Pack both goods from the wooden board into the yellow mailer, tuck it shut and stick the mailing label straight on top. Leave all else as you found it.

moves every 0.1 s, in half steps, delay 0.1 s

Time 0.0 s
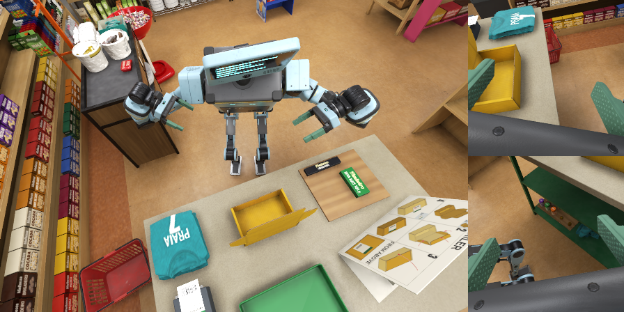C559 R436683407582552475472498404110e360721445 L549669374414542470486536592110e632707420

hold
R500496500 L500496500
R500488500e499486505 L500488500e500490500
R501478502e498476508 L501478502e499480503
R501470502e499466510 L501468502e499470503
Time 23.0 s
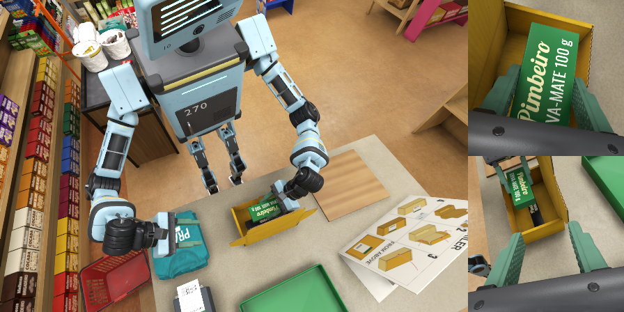C559 R462671285577562515519500402050e370673325 L515710312435572476465500594056e560680401

L501518495
L503538489
L503556489
L502564492
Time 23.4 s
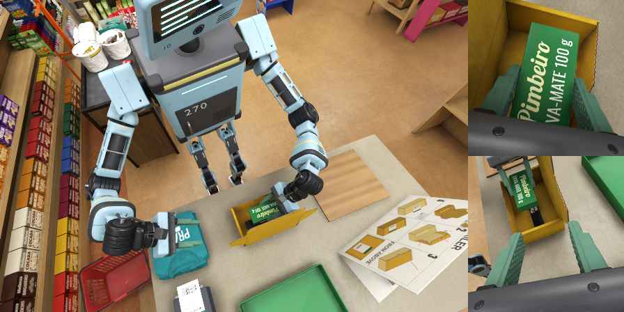C559 R462672285577562515518500402050e370673325 L515714311435572476465499594056e559681401

L500558496
L502544499
L500530500
L500522500
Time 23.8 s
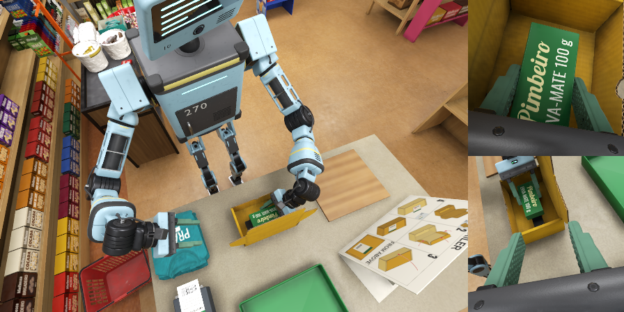C559 R462672285577562515518500402050e370673325 L515726310435572476465499594056e555684400

L500510500
hold
hold
L500500500500500500516
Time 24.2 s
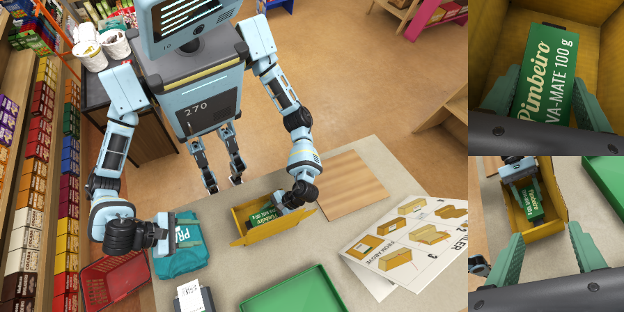C559 R462671285577562515518500402050e370673325 L515729310435572476465500594056e554684400

hold
hold
hold
R502502499 L505488504
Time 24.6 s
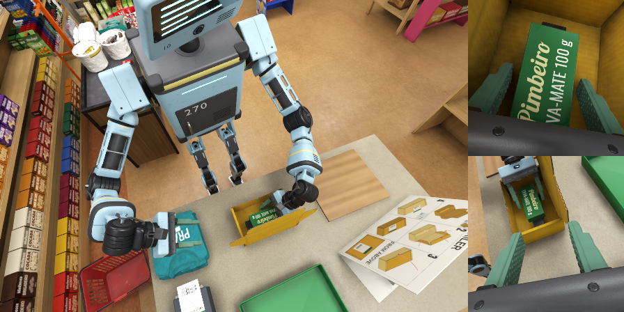C559 R462672285577562515518500402050e370673325 L515729310435572476465500594072e554684400

R504502495 L512466509
R507506491499498498500 L524442513
R510510489501496497500 L535422519
R512514486501494497500 L548416522e540478520
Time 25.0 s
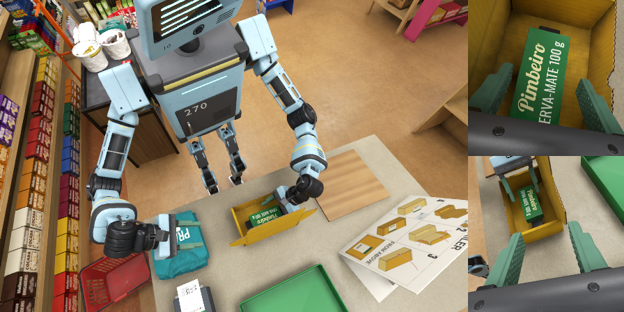C559 R463673283578561516520500402050e371673325 L519720312435572476465500594072e558683402

R517516481500494496500 L563422523
R520520479501494495500 L572430523
R519520477501492495500 L575432520499502503500
R518518475500492496500 L578434521
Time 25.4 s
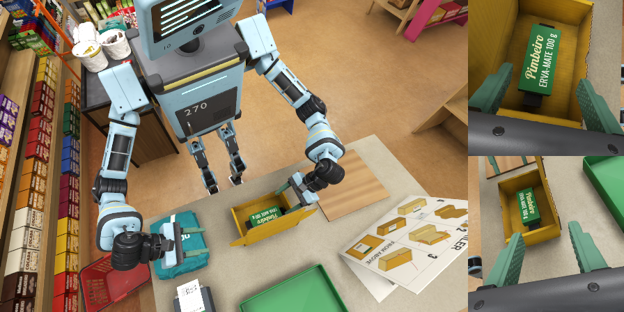C559 R467677279579558521526500403050e379674323 L535701318435572476465500594072e569675407

R519520477501492497500 L578436521
R520520479502492496500 L576434515
R519520477501494495500 L573432505
R517518478500494496500 L558434480498500501500
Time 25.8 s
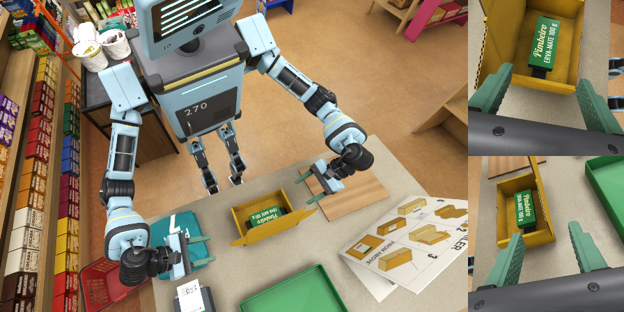C559 R471681274579555527532501405050e386673321 L552686322434571476465500594072e576666409

R513514483501494497500 L531446442
R510510485 L509456425
R506508490499498498500 L500466430
R504506495 L499480456
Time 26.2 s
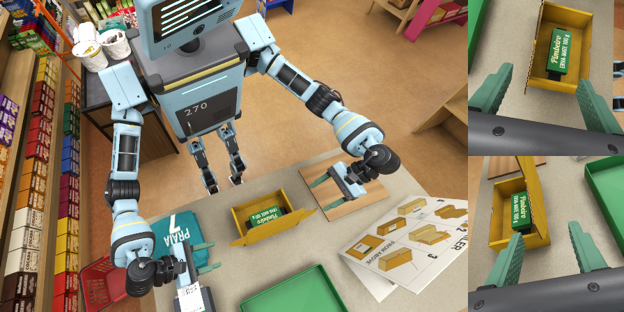C559 R474684271579553530535500406050e391671319 L557676308433570476466500594072e569653394

L499492482
hold
R500498500
hold
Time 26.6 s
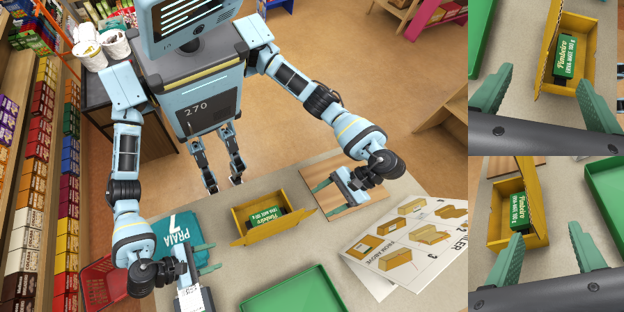C559 R474684271579553530535500406050e392671319 L556675306434571476466500594072e567650391

hold
R505514492 L487514494500498500463
R511530487 L472530489
R520548479 L456550484
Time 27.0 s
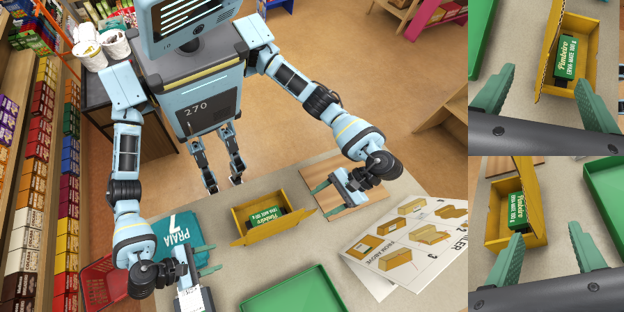C559 R475686270579553530535500406050e393671319 L554677305434571475465500594061e567651391

R528558476 L447558481
R541560487 L444558480
R549550501 L453550484
R545536508 L462538488
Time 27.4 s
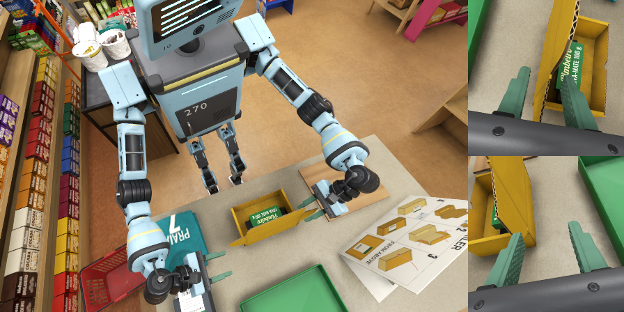C559 R484700267579553530536500407050e404670319 L542690301434571475465500594035e562659389

R531524509 L474528492
R516512504 L485516495
hold
R500500500
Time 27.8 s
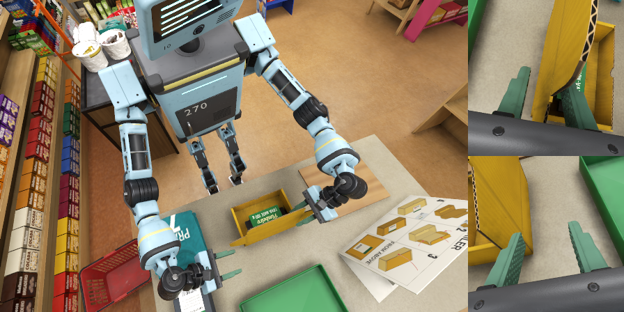C559 R488703268579553530536500407050e407671319 L539694299434571475465500594035e560661389

hold
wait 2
L500500500500500500464
hold
hold
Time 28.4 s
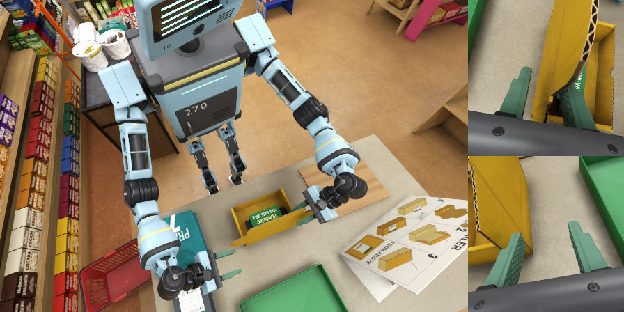C559 R488703268579553530535500406050e407671319 L539694299434571475465500594026e560661389

hold
hold
hold
R497500507
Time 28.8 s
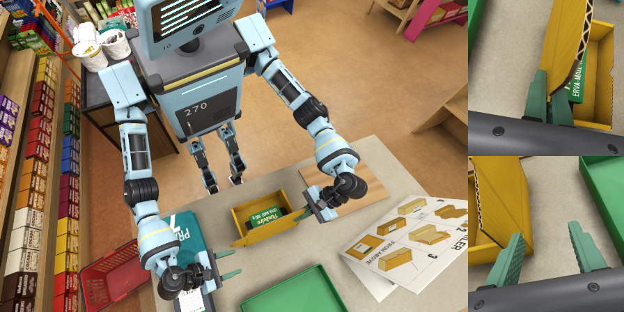C559 R488703268579553530535500406050e407671319 L539694299434571475465500594002e560661389

R489498521
R485500530
R490500534
R496500533e478530518
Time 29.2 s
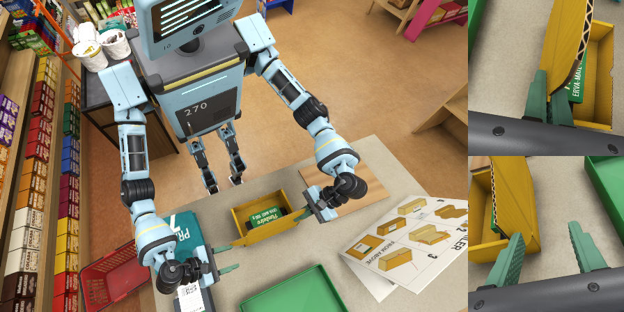C559 R486703273579553529535500406050e402675321 L539694299434571475465500594002e560661389

R502500531
R511500533
R516500535
R525500534 L499500498500498500500
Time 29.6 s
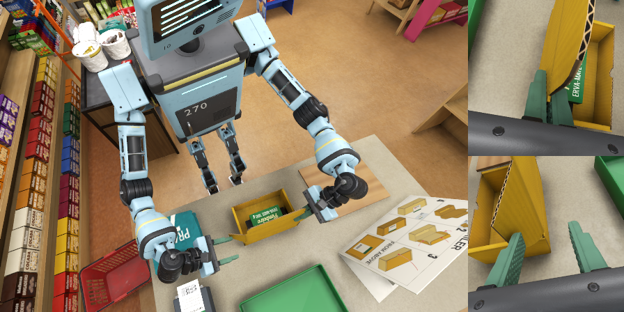C559 R486703280579553529535500406050e397681325 L539694300434571476466500594002e560661388

R533500532
R538500533
R541500534502500499500
R541500527
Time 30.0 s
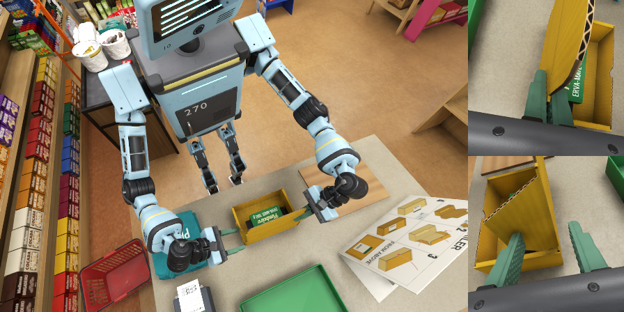C559 R492702287579553530535500406050e397684327 L539694300434571476466500594002e560661388

R545502513
R546500503 L498500497
R541500499
R528500497
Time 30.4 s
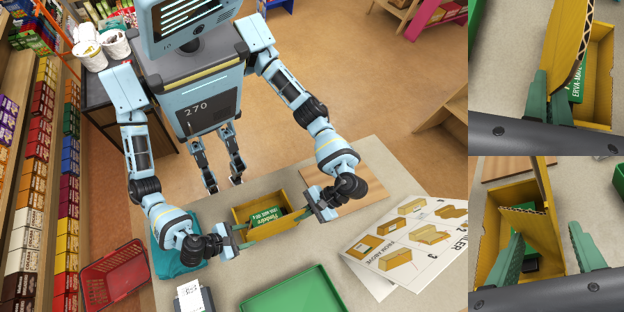C559 R503703290579553530536500407050e405684327 L539694299434571476465500594002e560661388

R513500499
hold
hold
hold
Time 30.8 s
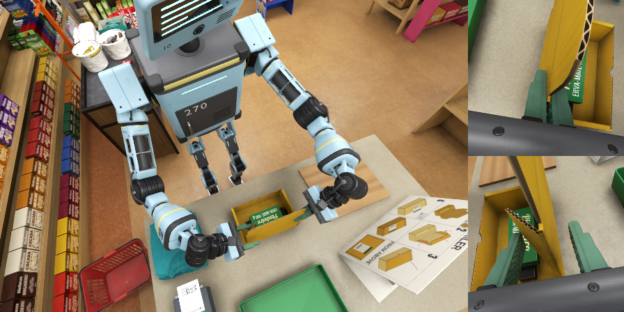C559 R504702290579553530536500407050e406683327 L539694299434571475465500594002e560661388

R499500498500500500460 L500500500500500500533
R499500498500500500460
R500500500500502500460
R500502500500502500490 L500500500
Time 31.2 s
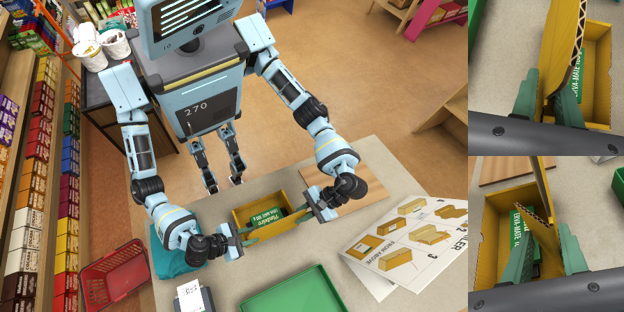C559 R504702289579553530536500407021e406683327 L539694299434571475465500594025e560661388

R500502500500500500493
R500500500500500500483
hold
hold
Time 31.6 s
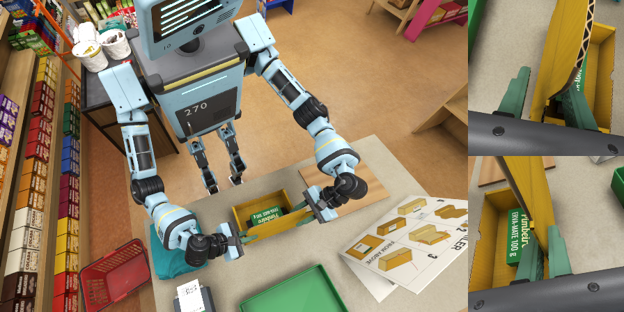C559 R504703290579553530535500406007e406683327 L539694299434571475465500594035e560661388

L512502504500496500500
L533504513499490503500
L557508522498482504500
L580512529498474504500
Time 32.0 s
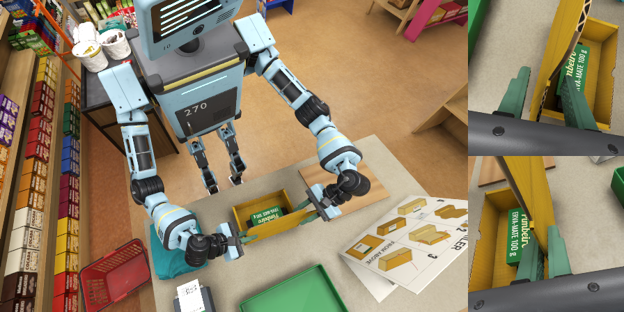C559 R504703290580553530535500406007e406683327 L545695302435570470458500591035e564664394

L574510535499476503500
L545506541499484503500
L515502540499492503500e522528549
L497502534e514524538
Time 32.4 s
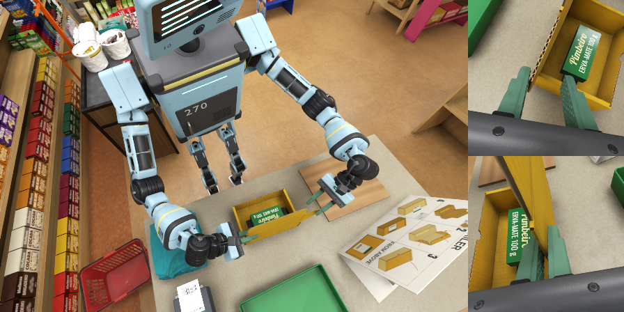C559 R504703290579553530535500406007e406683327 L556697310438568461447500584035e571668404

L484502528500504500500e509516527
L479502527500508500500
L472500524501512502500
L465500519501518502500
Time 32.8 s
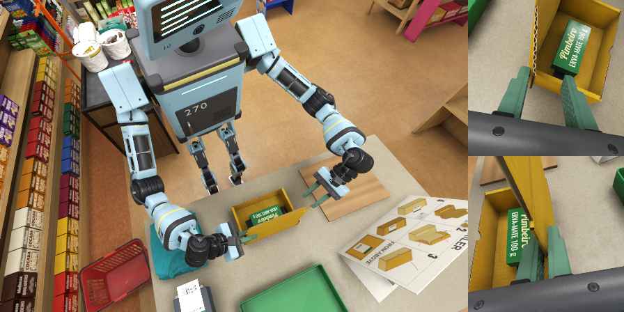C559 R504703290579553531537500407006e406683327 L552697316437568463450500587036e574672411

L457500509500520500500
L452500501500522500500
L451500492500518500500
L456500484500512500500
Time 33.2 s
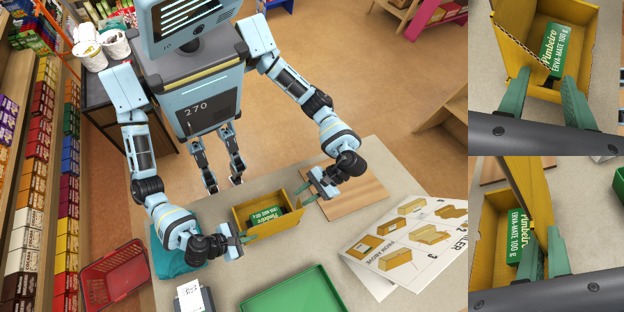C559 R504703290579553531536500407007e406683327 L543697317432568473463500593035e571672408

R502500503495502499500 L466502490
R499500510485500495500 L481504504
R498502515480502493500 L487508517
R497502518476502491500 L489512521
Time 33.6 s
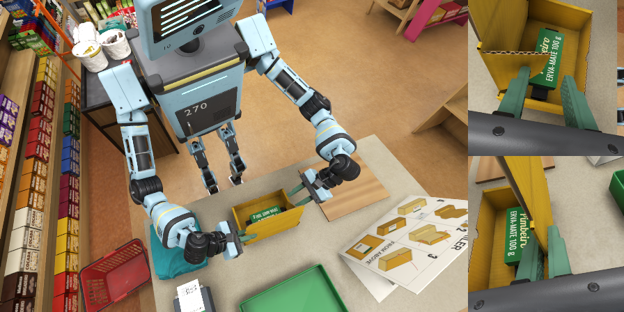C559 R503703291581553525535490407007e402686328 L539698317432568474464500593036e571673408

R497506518473500490500 L490514522
R495508519472500489500 L490518522
R494510522470500488500 L490522522
R495512524467500487500 L490524522
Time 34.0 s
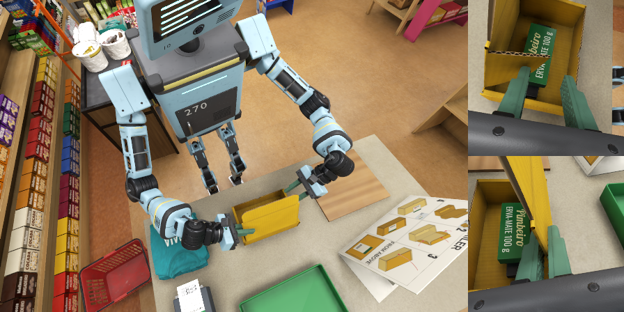C559 R502704295585550514533467412007e395691333 L537701322432568474465500593035e572677413

R495514524465500488500 L490526522
R494516522467500487500e472534540 L490528522
R494518522467500487500 L492528518
R495520519470500488500 L493528516
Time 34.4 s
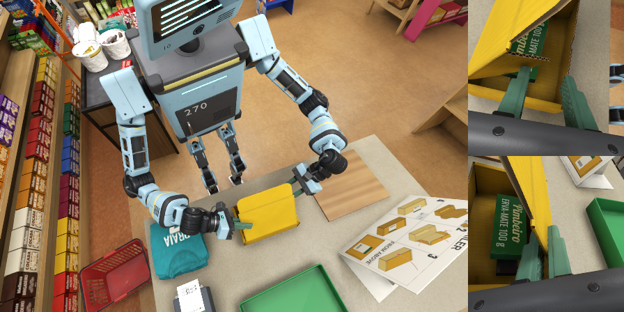C559 R501706299589545503530445422007e389696339 L535706327432568474465500593035e572679417

R496520516472500489500 L494526513
R497518514473500490500 L494524510
R496518512476500491500 L496522509
R497518511479500492500 L497520507
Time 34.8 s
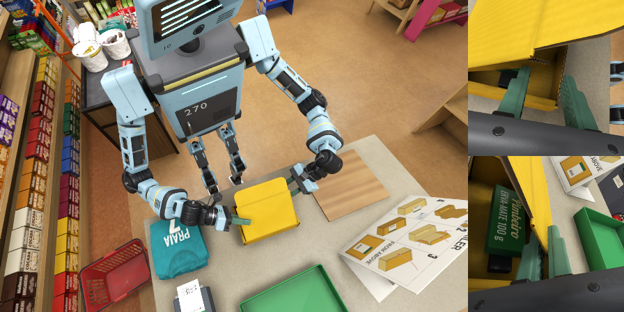C559 R499709302593535493524425439007e383702347 L534713330432568474465500594035e572682421

R498516508487500494500 L510512508
R499510503495500496500 L530500512
L542474512502498499500
L539444507502494496500
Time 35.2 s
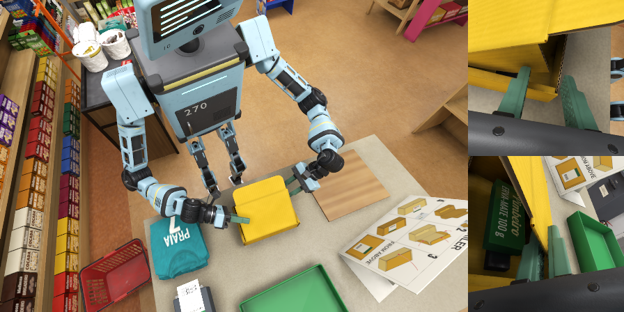C559 R499710303594532490521420444007e382703349 L538713332432569474464500593035e573682423

L527420498503488493500
L510408489505486492500
L499414487505488492500
L497430488503488493500
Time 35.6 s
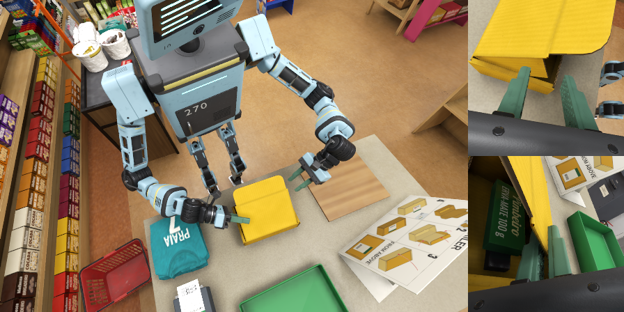C559 R499710303594532490521420444007e382703349 L542693331439573470455499590035e579673422

L499456494501492495500
L501482497
hold
hold
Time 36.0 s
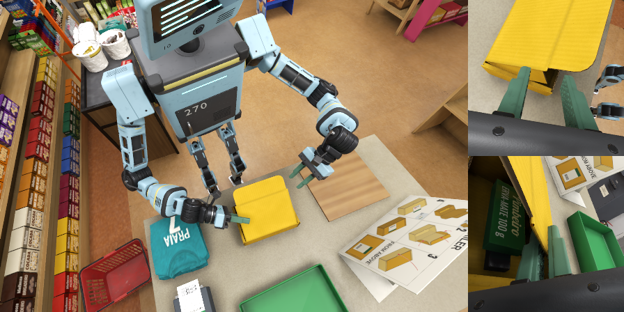C559 R499710303594532490521420444007e382703349 L542687330442575468452500588035e580671421

hold
L474498492498500501465
L447496485496502500500
L419494478495502499500e473516467
L403490474493502497500
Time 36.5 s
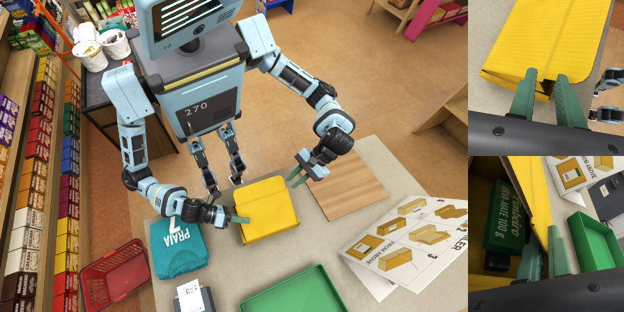C559 R499710303594532490522420444007e382703349 L537687329441574467453501588014e578671419

L398492473493504497500
L399492472492504498500
L402496477492502498500
L412502485492502498500
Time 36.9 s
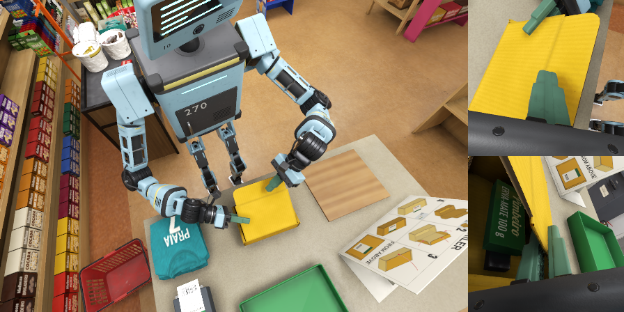C559 R499710303594532491521420444007e382702349 L512685322442573465455508589000e569675406

L441512503492502498500
L470526520492500498500
L488534526492500498500
L491534524492500498500
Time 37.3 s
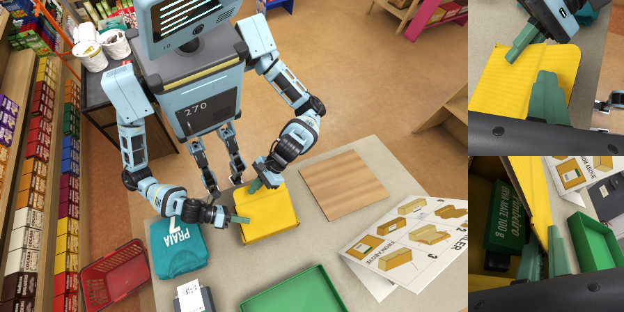C559 R499710303594532491521420444007e382702349 L501689323443572460456514589000e567679408

L492538518495500499500
L493544516496500498500
R502500499504502500500 L497548507495500499500
L498550497493502497500
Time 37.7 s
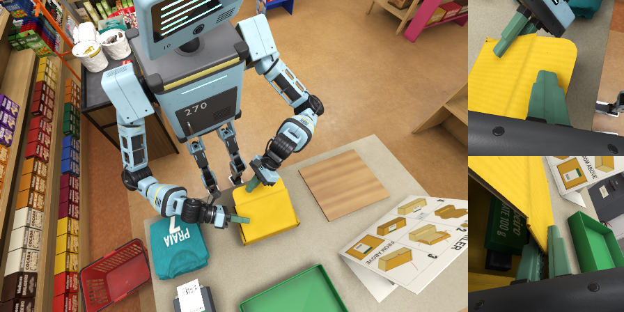C559 R499711304594532491522419446007e382703349 L499695326445571456456519588000e567682413

L504548484493502497500
R502498499 L507540473493500497500
L510532466493498497500
L509524464493500497500
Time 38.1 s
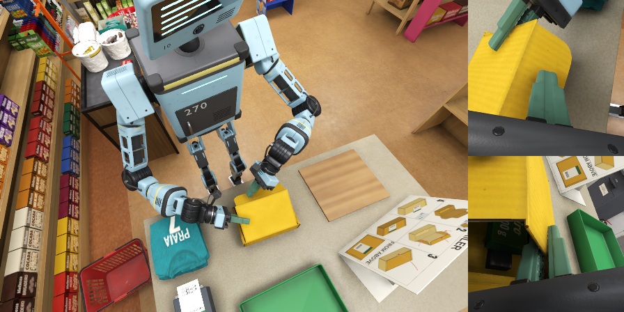C559 R499711303594533489522419445007e382703349 L500703324445569453457525587000e566686415

R500504507498500497500 L506522478496500498500
R499508510491500493500 L500524493
R500512512486498492500 L500528500
R498514513483498494500 L499528503
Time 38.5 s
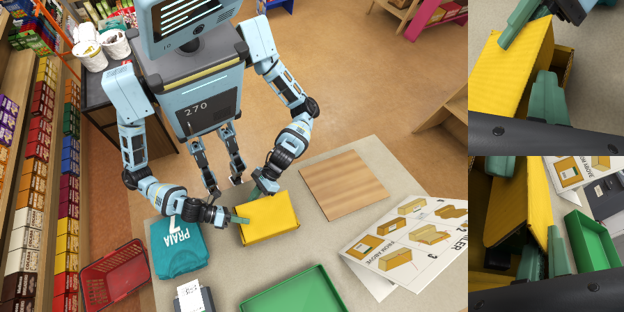C559 R499712303595530487519416449007e381703350 L501707320446568450457529586000e564687414

R498518513482498492500 L500530504
R498518513482498492500 L500528504
R498516513484498493500 L499528503
R499514510488498496500 L500522504
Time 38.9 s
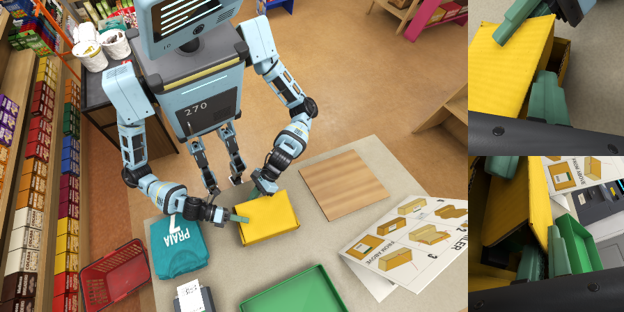C559 R498715304596522483515408464007e380705354 L500713322446568451457529586000e564689417

R501510509493498497500 L498510515
L493494527
R500506507 L491472531
L495454526
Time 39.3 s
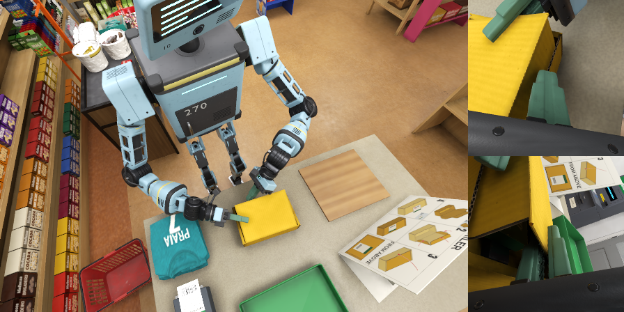C559 R498716305597518482513405471007e379705355 L499714326447568450457529586000e565690421

L506444506507502503500
L521446481513502506500
L538468459520504509500
L547496451526506512500
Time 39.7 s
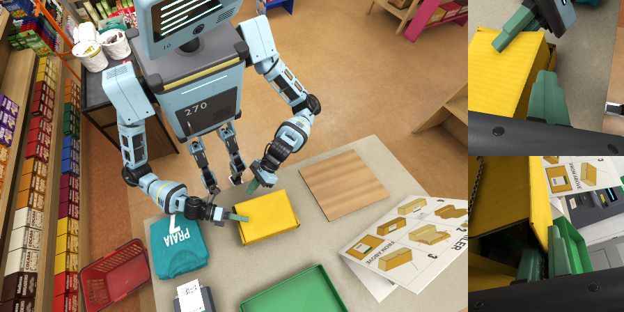C559 R498716305597518483513405471007e379705355 L501703326444570455457522588000e567684415

L549508450527506514500
L544512457523506512500
L526522477516504507500
L508526498
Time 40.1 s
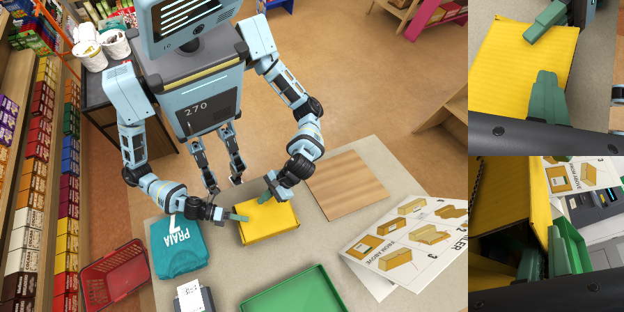C559 R498716305597518483513405471007e379705355 L511704317436571470460503592000e565680407

L500520504
hold
hold
hold
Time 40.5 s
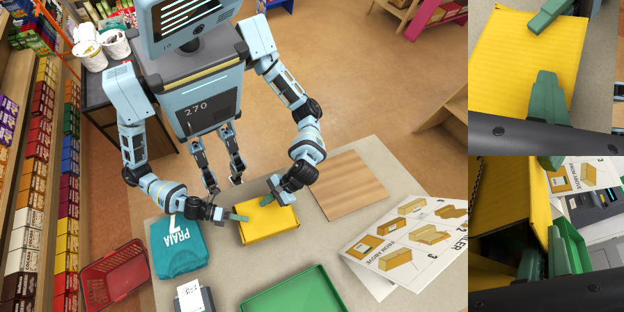C559 R498716306597518483513405471007e379705355 L512708317435571472460500592000e564681406

R500500500500500500500
hold
hold
hold
R500500500500500500512
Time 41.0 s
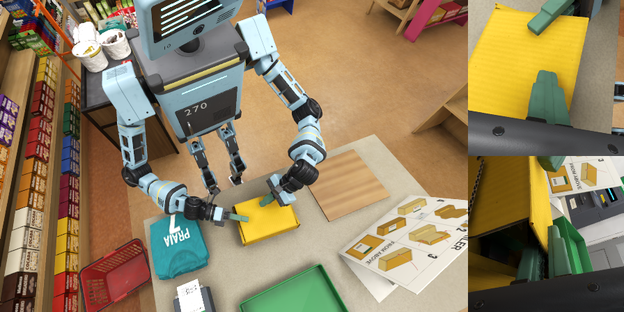C559 R498716305597519483513405471007e379705355 L512708317435571472460500592000e564681407

hold
hold
hold
R492500502502500499500
R473496509 L499502498500502500500
